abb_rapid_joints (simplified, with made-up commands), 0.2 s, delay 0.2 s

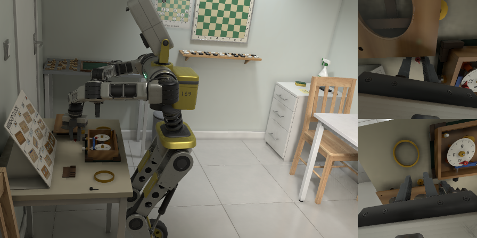R joints 56 53 -66 132 -107 100 69, 316 -183 112, 0 0 -100, -7 100 0, 27. L joints 85 -10 -116 65 -84 65 150, 423 -96 15, 0 0 -100, -97 26 0, 26. Torso joints 405. Base. Camera 379 1680 854, -24 -90 -37, -97 21 11
T_ROB_R: MoveAbsJ [56.0,53.1,-65.9,131.8,-107.4,100.0,68.7], v10, fine, tool0;
T_ROB_R: g_MoveTo 27.2;
T_ROB_L: MoveAbsJ [84.9,-10.2,-116.4,65.5,-83.8,64.9,150.4], v10, fine, tool0;
T_ROB_L: g_MoveTo 26.1;
Set_torso [404.9];
Set_base [0.0,0.0,0.0];

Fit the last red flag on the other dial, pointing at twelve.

T_ROB_L: MoveAbsJ [85.2,-10.1,-116.2,65.8,-83.6,65.1,150.4], v10, fine, tool0;
T_ROB_L: g_MoveTo 0.1;
Set_base [0.1,0.0,0.0];
